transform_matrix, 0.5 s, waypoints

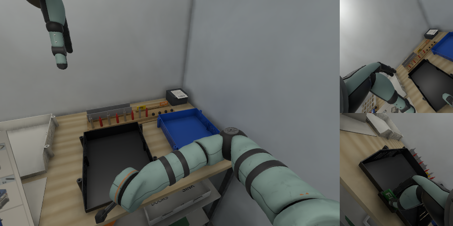R 449 -54 35, 0 -4 -100, 100 5 -1, 2, tips 12 32 104, 17 46 105, 3 46 105. L 467 -2 479, -1 0 -100, -100 0 1, 81, tips 13 10 103, 18 -89 104, 3 -90 105. Base. Head -26 26. Camera 153 -41 550, 73 -39 -56, -44 -90 6
right matrix: -0.053 0.999 -0.004 0.449 0.998 0.052 -0.040 -0.054 -0.039 -0.006 -0.999 0.035; gripper: 0.002; thumb: 0.012 0.032 0.104; index: 0.017 0.046 0.105; middle: 0.003 0.046 0.105
left matrix: 0.001 -1.000 -0.005 0.467 -1.000 -0.001 0.002 -0.002 -0.002 0.005 -1.000 0.479; gripper: 0.081; thumb: 0.013 0.010 0.103; index: 0.018 -0.089 0.104; middle: 0.003 -0.090 0.105
base: 0.000 0.000 0.000
head: -0.457 0.461

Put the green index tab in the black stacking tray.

right matrix: -0.053 0.999 -0.004 0.449 0.998 0.052 -0.039 -0.054 -0.039 -0.006 -0.999 0.040; gripper: 0.014; thumb: 0.012 0.025 0.104; index: 0.017 0.053 0.105; middle: 0.003 0.054 0.105
left matrix: 0.001 -1.000 -0.005 0.467 -1.000 -0.001 0.002 -0.003 -0.002 0.005 -1.000 0.479
